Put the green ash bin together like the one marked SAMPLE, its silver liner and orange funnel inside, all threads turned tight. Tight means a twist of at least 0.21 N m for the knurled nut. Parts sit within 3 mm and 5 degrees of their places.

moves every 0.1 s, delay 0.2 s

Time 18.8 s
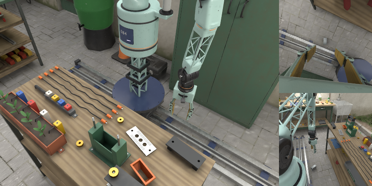C545 R569775477500600500408500540090e572573472

hold
R500503500
R500508500e500508500
R500513500e500513500
R500518501e500518500
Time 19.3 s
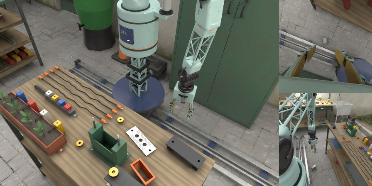C545 R569776477500600500408500540090e572573472

R500521500e500521500
R500526500e500526499
R500523500e500523499
R500519500e500519500
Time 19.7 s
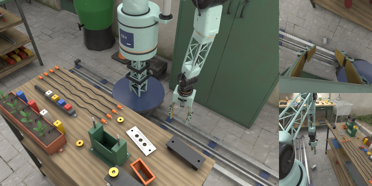C545 R569785477500600500408500540090e572581472

R500519500e500519500
R500520500e500520500
R500520500e500520500
R500518500e500519500
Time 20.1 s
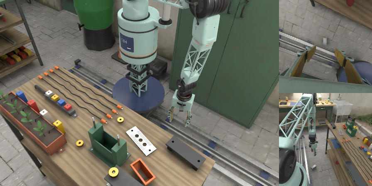C545 R569796477500600500408500540090e572593471

R500518500e500518500
R500518500e500518500
R500518500e500518500
R500517500e500517500
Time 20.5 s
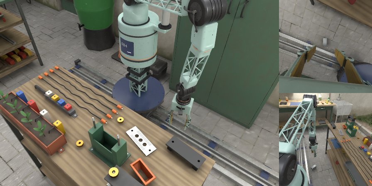C545 R569803477500600500408500540090e572599471

R500517500e500517500
R500517500e499517500
R500518500e499518500
R500520500e500520500
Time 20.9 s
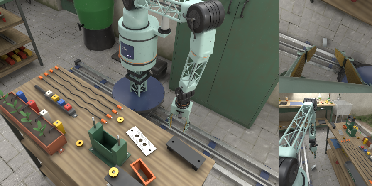C545 R569811477500600500408500540090e572607471

R500520500e500520500
R500520500e500520500
R500520500e500520500
R500518500e500518500
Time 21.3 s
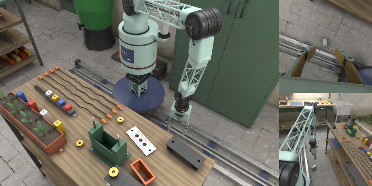C545 R569819477500600500408500540090e572616471

R500514500e499515501
R500510500e499510501
hold
hold
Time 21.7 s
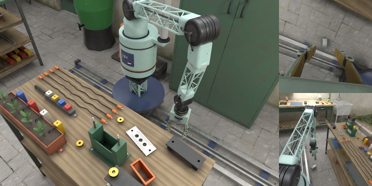C545 R569827477500600500408500540090e572624472

hold
R500502500
hold
hold
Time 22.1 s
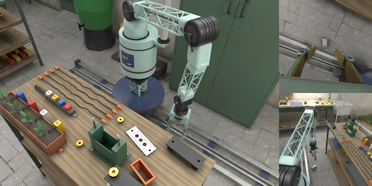C545 R569827477500600500408500540090e572625472

B500500507
B500500521
B500501538
B500501552
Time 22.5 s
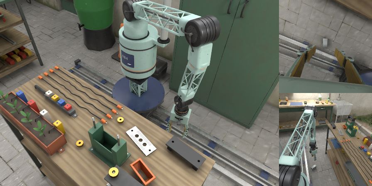C545 R571827478500600500408500539090e573625472

B501500561
B500499565
B499500564
B500500558
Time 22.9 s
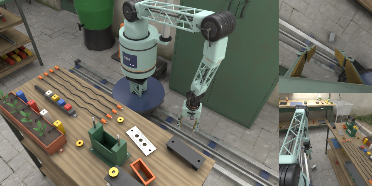C545 R593827491500600500403500523090e594625484

B501500547
B500500533
B499500516
hold
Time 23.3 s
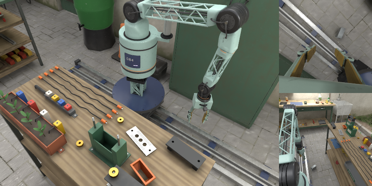C545 R613827508499600500400499507090e616625503

hold
hold
hold
hold
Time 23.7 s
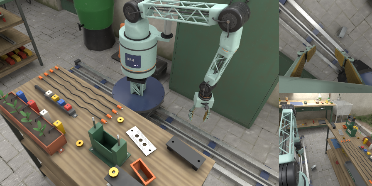C545 R614827509500600500400500506090e619625506

R501505500499501500488
R503512499498502499500
R504524499496503498500
R505533498495505498500
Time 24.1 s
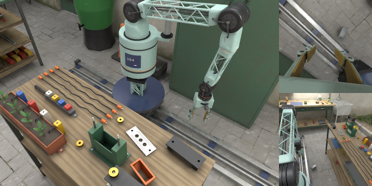C545 R615829509500600499400500507090e619626506

R503543496492506498500
R500549494489506497500
R494550492487506498500
R487548491486506500500
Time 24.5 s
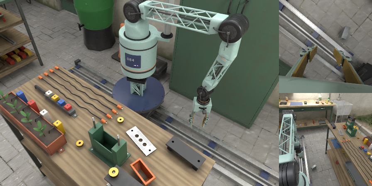C545 R616845508502600491401503514078e624640507

R480546491485506501500
R475543492485506502500
R469538492484505503500
R463535491483504505500
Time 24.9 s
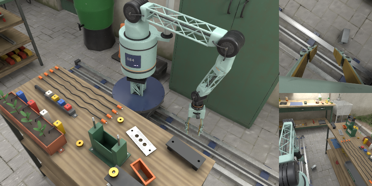C545 R610866504500596473403506522078e629666511

R458531493482504506500
R455527494482504507500
R457520495484503508500
R463513497487502508500
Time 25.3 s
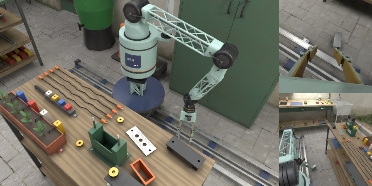C545 R593881501491588453404505528078e631692518

R473507499490502506500
R483504500493501504500
R492501500
hold
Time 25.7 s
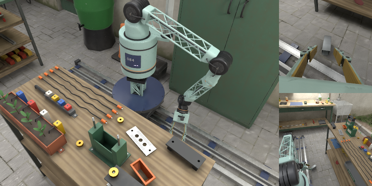C545 R579887499482578440405501530078e631710525

hold
hold
R499509495
R497518489
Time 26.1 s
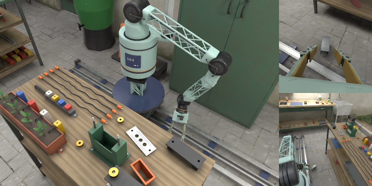C545 R578887499481577439405500530078e631712527

R495524485
R495525484
R494527484
R495526484
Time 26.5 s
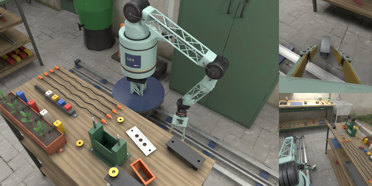C545 R576895494480577439405499531078e627718524

R495523486
R497518489
R497512492
R498507495
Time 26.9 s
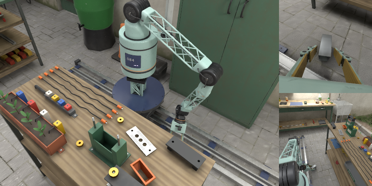C545 R574906488480576439405499531078e619727519

hold
R500501500
R500500500
R500500500500500500460
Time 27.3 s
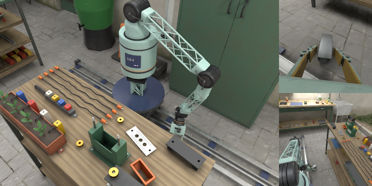C545 R573909486481577439405500530078e615730517

R500500500500500500460
R500500500500500500460
R500500500500500500465
hold
hold
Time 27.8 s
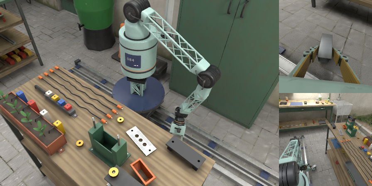C545 R573909486481577439405500530049e615730517

hold
hold
R500488500
R500475500
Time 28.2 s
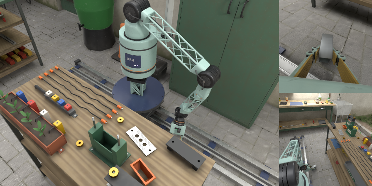C545 R573909486481577439405500530048e615730517

R500463500
R499455499
R500452499
R500452499
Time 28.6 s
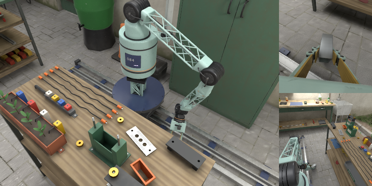C545 R573896486482577439404501529048e617722514

R500452499
R501452499
R501452499
R500452499
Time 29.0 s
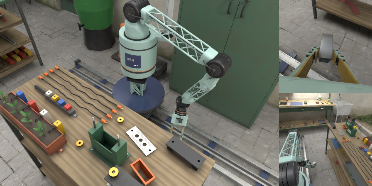C545 R573875486482578439404501529048e622702509

R500455499
R500458499
R500465499
R500472500
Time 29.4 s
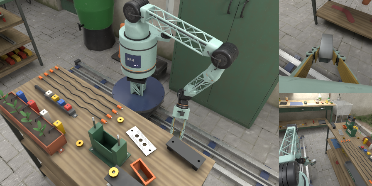C545 R573853486482577439404501530048e625679507

R500482500
R500489500
R500495500
hold
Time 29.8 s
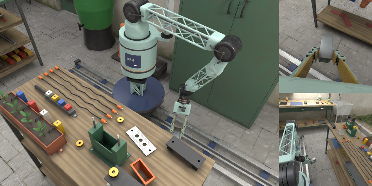C545 R573844486481577439405500530048e626671507

hold
hold
B501502500
B503508500
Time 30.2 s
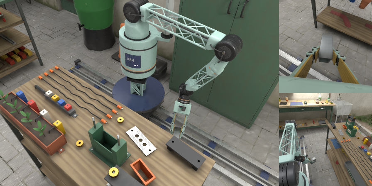C545 R573843486481577439405500530048e626670508

B506516500
B509525500
R500500499 B512533500
B516541500
